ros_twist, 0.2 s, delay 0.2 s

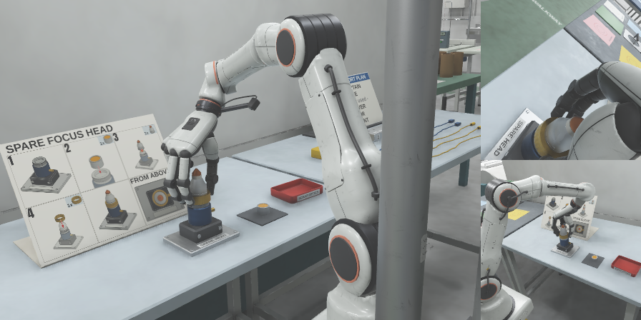R 573 -68 122, -1 0 -100, -8 100 0, 54, tips 23 27 177, 34 103 178, 8 102 178, -14 61 79, -31 60 72. Base. Camera -292 634 543, 68 -67 -30, -71 -70 -5

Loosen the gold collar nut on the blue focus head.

twist: {linear: {x: -0.006, y: 0.000, z: 0.001}, angular: {x: -0.01, y: 0.02, z: -1.69}}
gripper: {position: 0.072}
thumb: {thumb_x: -0.010, thumb_y: -0.037, thumb_z: 0.000}
index: {index_x: 0.000, index_y: 0.028, index_z: 0.000}
middle: {middle_x: 0.000, middle_y: 0.037, middle_z: -0.001}
ring: {ring_x: 0.003, ring_y: -0.009, ring_z: 0.023}
little: {little_x: -0.003, little_y: -0.010, little_z: 0.020}
cmd_vel: {linear: {x: 0.000, y: 0.000}, angular: {z: 0.00}}
